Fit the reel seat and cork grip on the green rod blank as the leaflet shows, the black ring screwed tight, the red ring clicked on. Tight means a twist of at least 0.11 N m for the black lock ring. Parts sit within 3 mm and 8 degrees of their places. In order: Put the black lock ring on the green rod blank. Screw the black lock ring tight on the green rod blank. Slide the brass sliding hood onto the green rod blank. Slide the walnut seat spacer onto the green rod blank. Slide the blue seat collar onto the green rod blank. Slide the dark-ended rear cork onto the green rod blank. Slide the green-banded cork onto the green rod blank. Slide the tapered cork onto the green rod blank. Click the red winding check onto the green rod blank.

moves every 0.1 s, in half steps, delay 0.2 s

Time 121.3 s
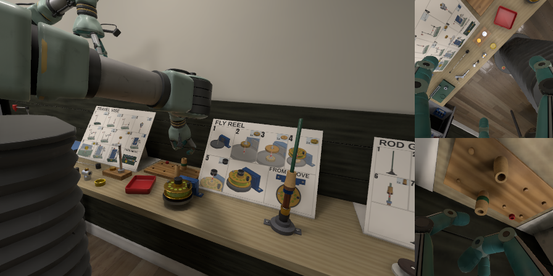C514 R477568447505590542407490534040t500468638i482490595m473516647e493503353 L396480426500600500577500436142t500582647i571459647m429459647e332448435

hold
hold
hold
R501512496
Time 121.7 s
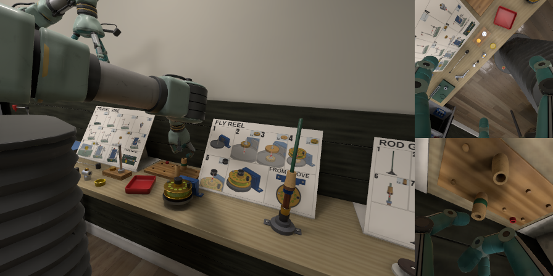C514 R477571448505590543407489534040t500468638i482490595m473516647e490506355 L397480426500600500576500436142t500582647i571459647m429459647e333448435

R501526494
R501542494
R499546496
R499542496
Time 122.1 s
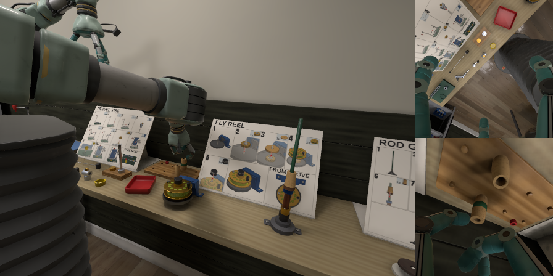C514 R477574448506590543407490534040t500468638i482490595m473516647e490507355 L396480426500600500577500436142t500582647i571459647m429459647e332448435

R499534496
R499520496
hold
hold
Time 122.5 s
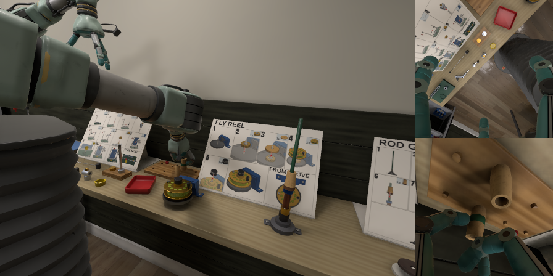C514 R477581448505590543407490534040t500468638i482490595m473516647e488512355 L396480426500600500576500436142t500582647i571459647m429459647e332448435

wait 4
R501496496
hold
hold
R501496496t500509499m503498501
hold
Rm503498501
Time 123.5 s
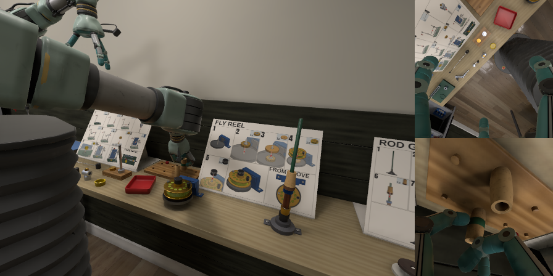C514 R477582448506590543407490534040t500468638i482490595m473516647e488513355 L396480426500600500576500436142t500582647i571459647m429459647e332448435

Rm504498501
hold
Rm504498501
Rm505497500
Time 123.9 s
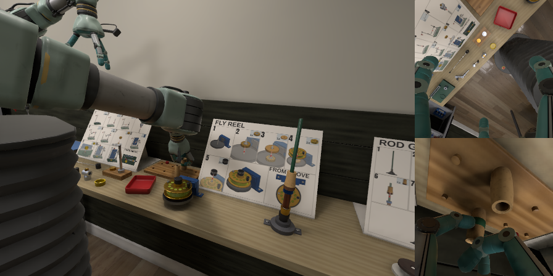C514 R477582448506590543407490534031t500477637i482490595m476514648e488513355 L396480426500600500576500436142t500582647i571459647m429459647e332448435

Rm505497499
Rm506496498
Rm506496498
hold
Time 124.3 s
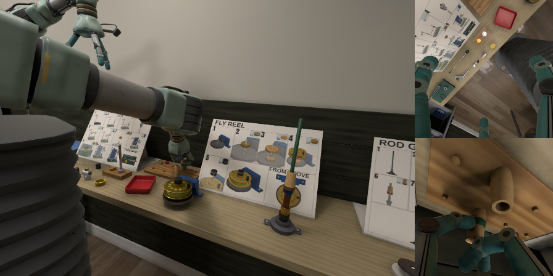C514 R477582448506590543407490534028t500477637i482490595m481511648e488513355 L396480426500600500576500436142t500582647i571459647m429459647e332448435

Rt500500499m505497499
Rt500499499
hold
R501488496
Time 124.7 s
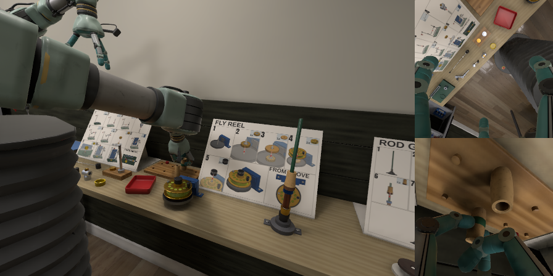C514 R477582448506590543407490534026t500476637i482490595m485510648e488513355 L396480426500600500576500436142t500582647i571459647m429459647e332448435

R501468496t500502498
R501440496
R499412496
R508398485
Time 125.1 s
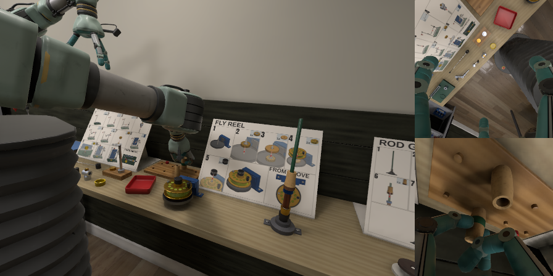C514 R477580448506590543407490534025t500475636i482490595m486510648e489512355 L396480426500600500576500436142t500582647i571459647m429459647e332448435

R523394465500498500500
R544402441500496500500
R559414420500494500500
R569424406500492502500e579450417
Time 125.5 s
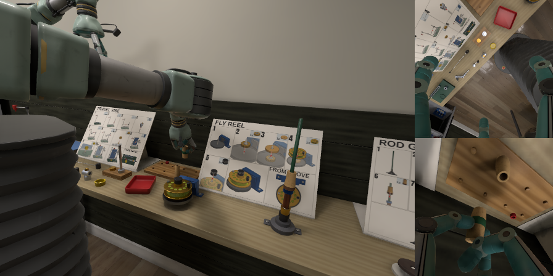C514 R479564445506590543406490534025t500476635i482490595m486510648e494503353 L396480426500600500576500436142t500582647i571459647m429459647e332448435

R573428399500492502500e577448408
R575428399500492500500e572450403
R574432397500492500500
R575430399500492500500
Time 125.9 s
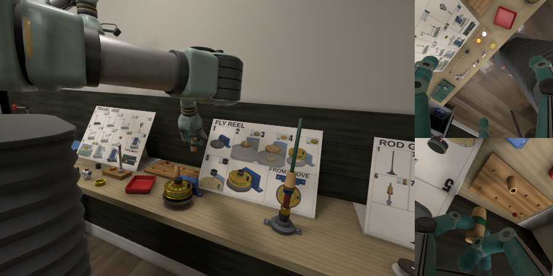C514 R490551431504590543405489530025t500476635i482490595m486510648e507494340 L397480426500600500576500436142t500582647i571459647m429459647e332448435

R577430400500492502500
R580430403500492500500
R582430403498492500500
R584430406498492500500
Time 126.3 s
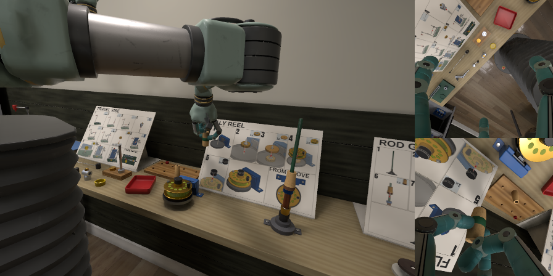C514 R501542416502590544404489526025t500476635i482490595m486510648e517487322 L396480426500600500576500436142t500582647i571459647m429459647e332448435

R583430408500492500500
R585430410500492500500
R589430411500492500500
R590430413498492500500
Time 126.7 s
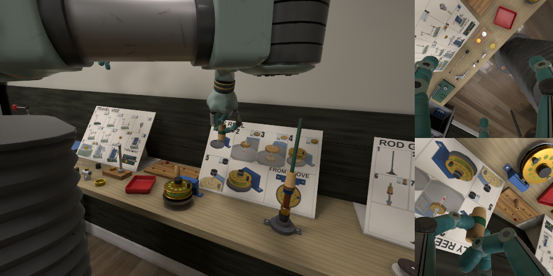C514 R516529399500590544403490521025t500476635i482490595m486510648e522481305 L397480426500600500576500436142t500582647i571459647m429459647e332448435

R592430414500492500500
R593430418500492500500
R593430418500492500500
R594430421500492500500
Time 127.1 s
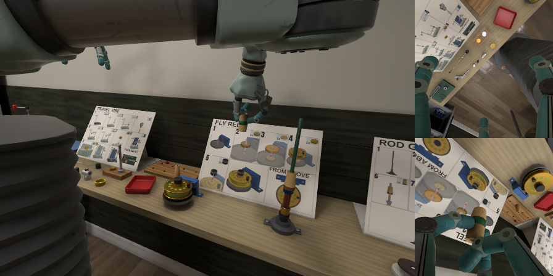C514 R532518385498590544402490517025t500476635i482490595m486510648e523477292 L397480426500600500576500436142t500582647i571459647m429459647e332448435

R594430421500492500500
R594432421498492500500
R592432422498492500500
R579446433
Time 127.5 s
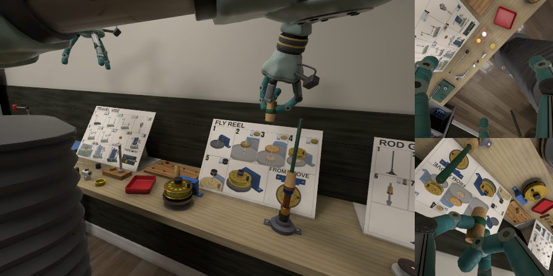C514 R546509374496590544401489513025t500476635i482490595m486510648e523473284 L397480426500600500576500436142t500582647i571459647m429459647e332448435

R558470451500496500500
R535492470
hold
R504500493
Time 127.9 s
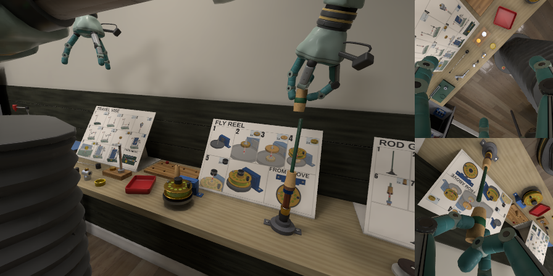C514 R559500362494590543401489509025t500476635i482490595m486510648e522468283 L397480425500600500576500436142t500582647i571459647m429459647e332448435

hold
hold
hold
hold
hold
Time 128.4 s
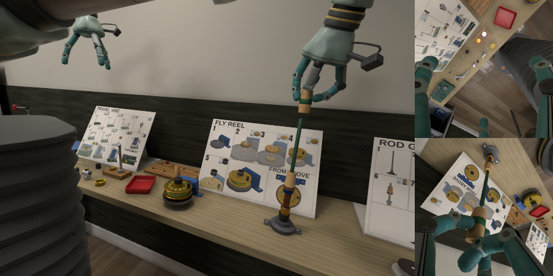C514 R562500361494590543401489509025t500476635i482490595m486510648e522468283 L397480426500600500576500436142t500582647i571459647m429459647e332448435

R496498501
R494498500
hold
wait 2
R496500499
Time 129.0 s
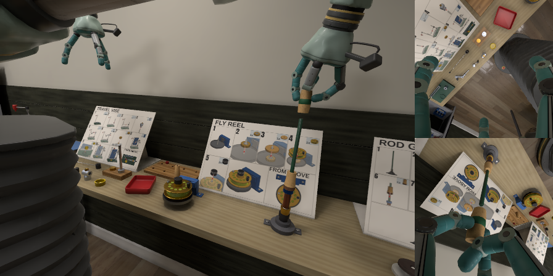C514 R561500361494590543401489509025t500476635i482490595m486510648e522468283 L397480426500600500576500436142t500582647i571459647m429459647e332448435

R496504499
R496506499
R496508499
R497510497
R497510497
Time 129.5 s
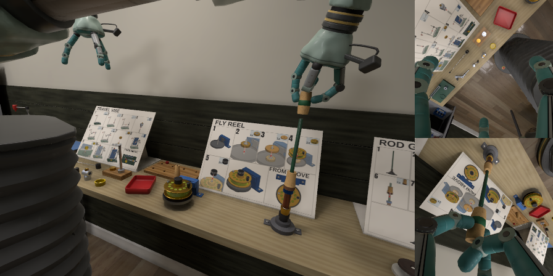C514 R561501361494590543401489509025t500476635i482490595m486510648e522468283 L397480426500600500576500436142t500582647i571459647m429459647e332448435

R497510497
R496510499
R496510499
R496510499
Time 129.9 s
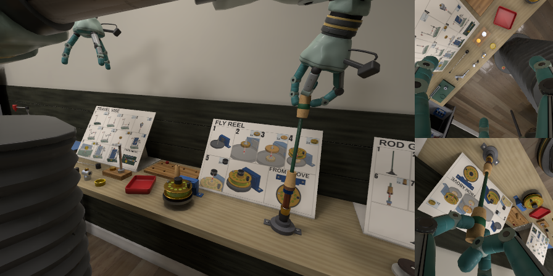C514 R561504361494590543401489509025t500476635i482490595m486510648e522470282 L397480426500600500576500436142t500582647i571459647m429459647e332448435

R496508499
hold
hold
hold
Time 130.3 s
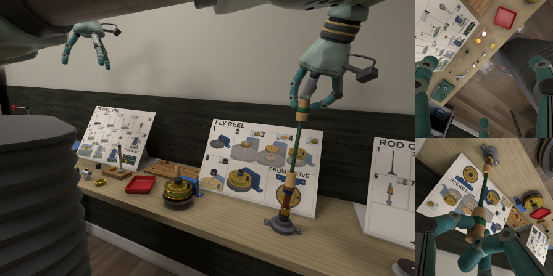C514 R561505361494590543401489509025t500476635i482490595m486510648e522471282 L397480426500600500576500436142t500582647i571459647m429459647e332448435

hold
R496508499
R496522499
R496540499
R496554499
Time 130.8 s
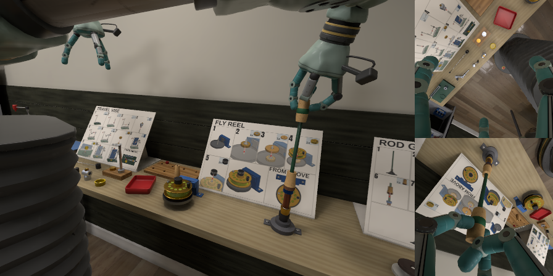C514 R561507361494590543401489509025t500476635i482490595m486510648e522471281 L397480426500600500576500436142t500582647i571459647m429459647e332448435

R496568499
R496578499t500502501
R496586499t500504501
R496590499t500507500e503536495
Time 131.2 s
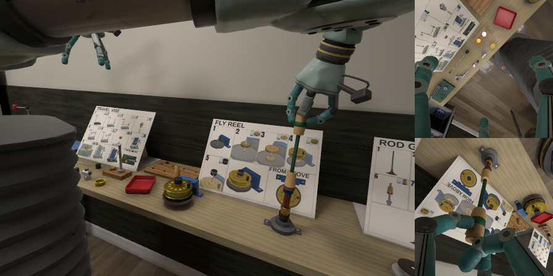C514 R561516361494590543401489509025t500475635i482490595m486510648e523476280 L397480426500600500576500436142t500582647i571459647m429459647e332448435

R498590500t500508498e503540497
R496586501t500509497e503536503
R496568501t500506497e503532505
R493548502
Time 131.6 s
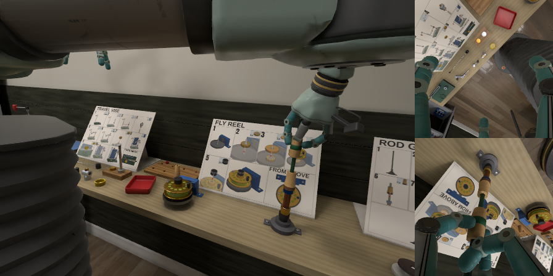C514 R561531361494590543401489509025t500478637i482490595m485511648e524482278 L397480425500600500576500436142t500582647i571459647m429459647e332448435

R493530502
R493520502
hold
hold
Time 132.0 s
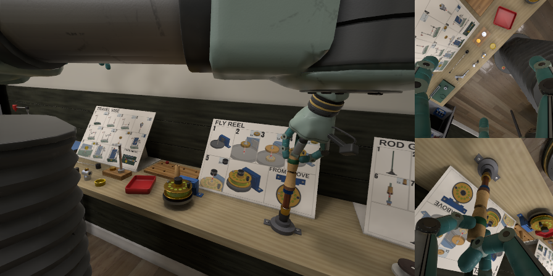C514 R561540361494590543401489509025t500478637i482490595m485512648e524486277 L397480425500600500576500436142t500582647i571459647m429459647e332448435

hold
hold
hold
R493498502500498500500
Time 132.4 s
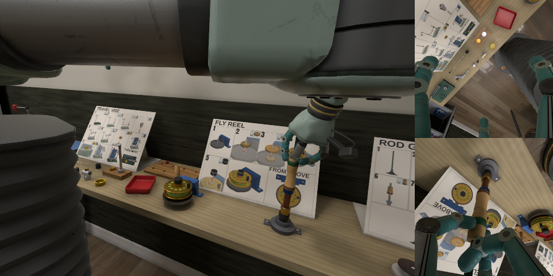C514 R561541361494590543401489509025t500478636i482490595m485512648e524487277 L397480425500600500576500436142t500582647i571459647m429459647e332448435

Rt500497500m497502500
Rt500492502m496501499
Rt500493501m495499499
Rt500493501m495500500
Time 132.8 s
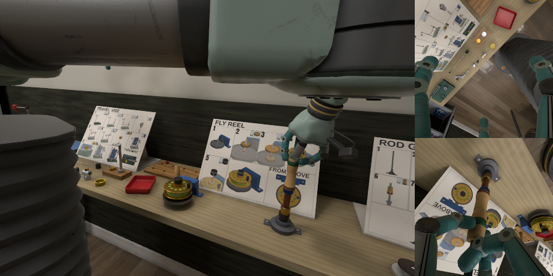C514 R561541361494590543401489509026t500477636i482490595m484512648e524487277 L397480425500600500576500436142t500582647i571459647m429459647e332448435

Rm496501499
Rt500499500m496502499
Rm496502499
Rm495502499
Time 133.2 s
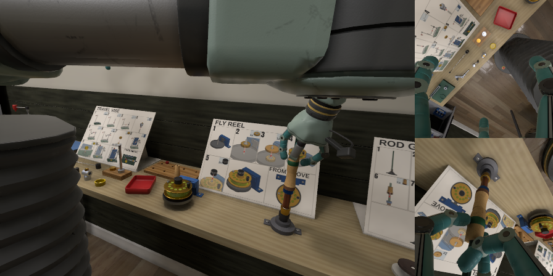C514 R561541361494590543401489509035t500469638i482490595m479512647e524487277 L397480426500600500577500436142t500582647i571459647m429459647e332448435

Rm496502500
hold
hold
R486492484
R472486470
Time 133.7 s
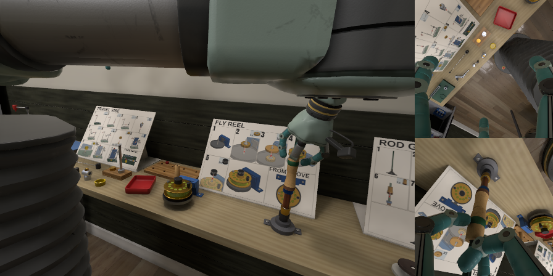C514 R561541361494590543401489509038t500470637i482490595m474515646e524487277 L397480426500600500576500436142t500582647i571459647m429459647e332448435

R450480452500498500500
R430480451500496500500
R415494487502488500500
R407510534502482500500
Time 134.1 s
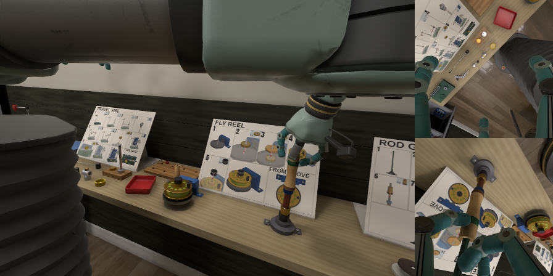C514 R559540359494590543401489509038t500470637i482490595m474515647e523487272 L397480426500600500576500436142t500582647i571459647m429459647e332448435

R403524572502476500500
R403530589502474500500
R404532593502474500500
R402532593504474501500
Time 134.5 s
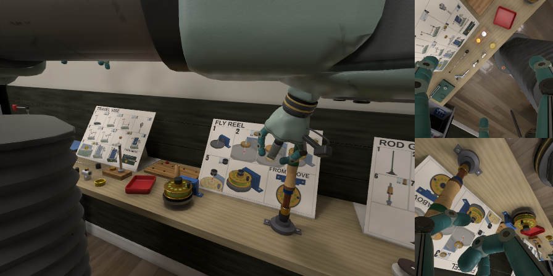C514 R543541359490590543401489500038t500470637i482490595m474515647e523488269 L397480425500600500577500436142t500582647i571459647m429459647e332448435

R402530593504474501500
R403530591504474501500e502518589
R404532593504474501500e498518597
R404534593504474501500e494518604
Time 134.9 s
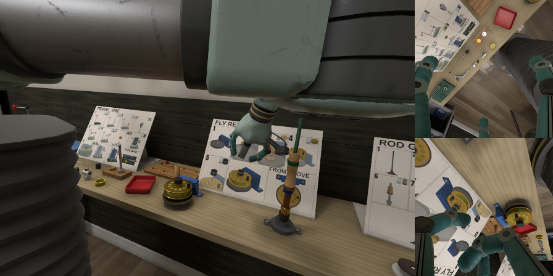C514 R528546375484589542402489485038t500470637i482490595m474515647e524491280 L397480426500600500576500436142t500582647i571459647m429459647e332448435

R404532593504474501500
R404532593504474501500
R404530593504474501500
R404530593504474501500
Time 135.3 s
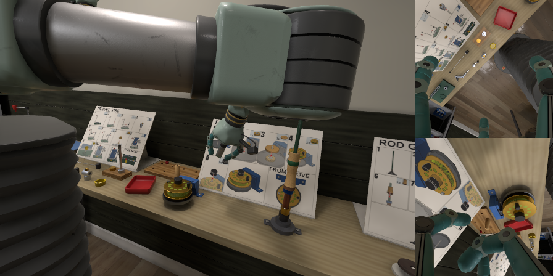C514 R512552391477588541405489470038t500470637i482490595m474515647e524494296 L397480426500600500576500436142t500582647i571459647m429459647e332448435

R405530591504474499500
R405532591504474499500
R405532591504474499500
R405534591502474500500
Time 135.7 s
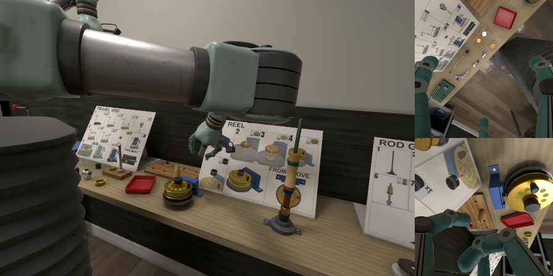C514 R497558406470587538411489456038t500470637i482490595m474515647e520498314 L397480426500600500576500436142t500582647i571459647m429459647e332448435

R413540583502476500500
R426550572502480500500
R449556547
R471550526502494500500
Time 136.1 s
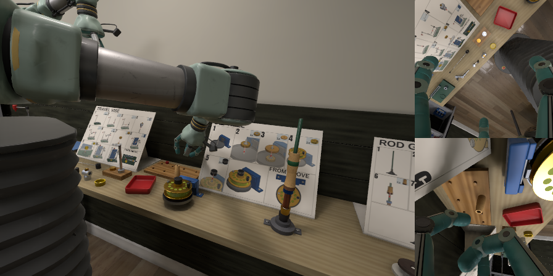C514 R481564422465587535418490443038t500470637i482490595m474515647e511502332 L396480426500600500576500436142t500582647i571459647m429459647e332448435

R488534507
R496516501
R499504498502500499500
hold
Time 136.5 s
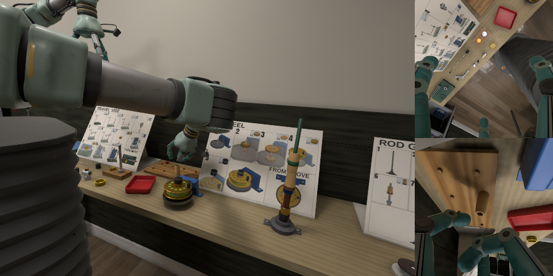C514 R475572428463587533422489439038t500470637i482490595m474515647e505508339 L396480426500600500576500436142t500582647i571459647m429459647e332448435

hold
hold
hold
hold
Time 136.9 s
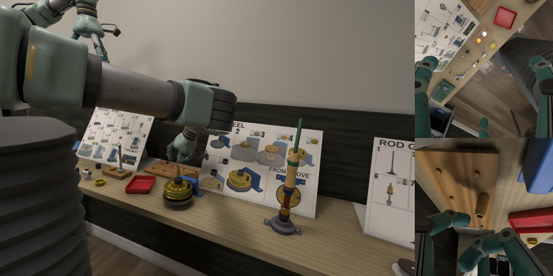C514 R475573428463587534422490439038t500470637i482490595m474515647e505509339 L396480426500600500576500436142t500582647i571459647m429459647e332448435

R501496494
R503496495
hold
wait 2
R499512498
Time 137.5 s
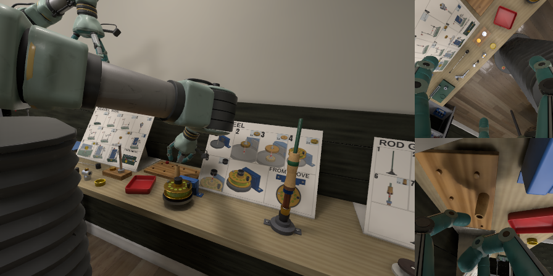C514 R475573428463587534422491439038t500470637i482490595m474515647e505509339 L396480426500600500576500436142t500582647i571459647m429459647e332448435

R499526498
R499542496
R501546496
R501544496
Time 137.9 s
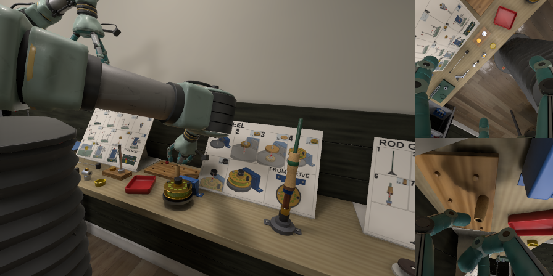C514 R475576428463587534422490439038t500470637i482490595m474515647e505510339 L396480426500600500576500436142t500582647i571459647m429459647e332448435

R500534498
R499522498
hold
hold
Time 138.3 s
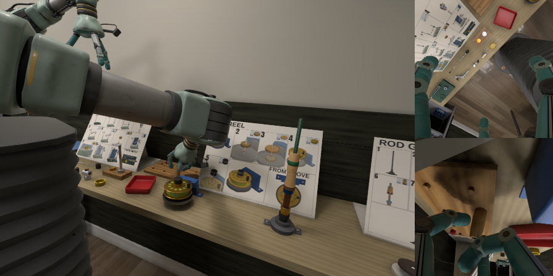C514 R475583428463587534422490439038t500470637i482490595m474515647e503514340 L396480426500600500576500436142t500582647i571459647m429459647e332448435

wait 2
Rt500509499m504498501
hold
Rt500509499
Rt500506500m504498501
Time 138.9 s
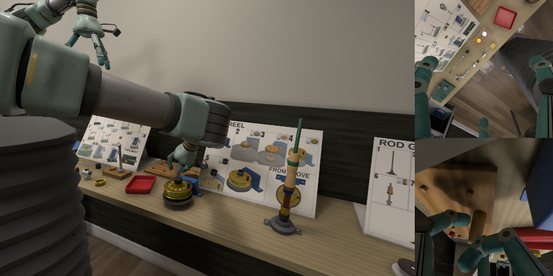C514 R475584428463587534422491439038t500470637i482490595m474515647e503515340 L396480426500600500576500436142t500582647i571459647m429459647e332448435

R501496496m504498501
hold
Rm504498500
Rm505497499
